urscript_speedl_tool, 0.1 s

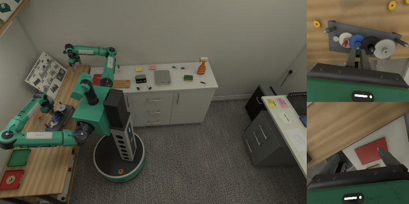R -751 1192 1362, -1 100 0, 28 0 96, 110. L -845 1248 856, -1 100 0, 19 0 98, 14. Base. Camera 1406, 0 79 61, 100 0 0

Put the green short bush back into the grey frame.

speedl(in_tool([0.000, 0.000, 0.000, 0.00, 0.00, 0.00]), a=5) # right
rq_move(0) # right
speedl(in_tool([-0.001, 0.001, 0.060, 0.00, 0.00, 0.00]), a=5) # left
rq_move(255) # left
set_base([0.000, 0.000, 0.00])
